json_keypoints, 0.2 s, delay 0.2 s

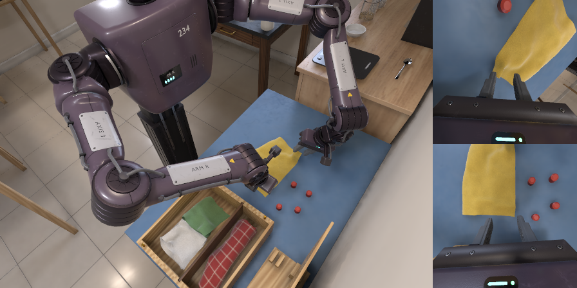R 399 43 112, -12 36 -93, 99 11 -9, 47. L 410 254 73, -43 -8 -90, -75 -53 40, 33. Base. Camera 651 -292 901, -48 34 -80, 69 72 -10
{"right": {"points": [413.4, 0.0, 223.5, 366.1, 39.3, 115.2, 432.2, 46.5, 109.5]}, "left": {"points": [461.7, 263.9, 181.5, 390.8, 240.0, 84.0, 430.2, 267.9, 62.8]}, "base": [0.0, 0.0, 0.000]}

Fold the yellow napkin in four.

{"right": {"points": [400.1, -27.8, 245.7, 355.4, 28.5, 142.0, 432.8, 35.9, 141.8]}, "left": {"points": [474.5, 241.8, 184.0, 400.1, 217.3, 88.9, 433.1, 257.7, 69.1]}}
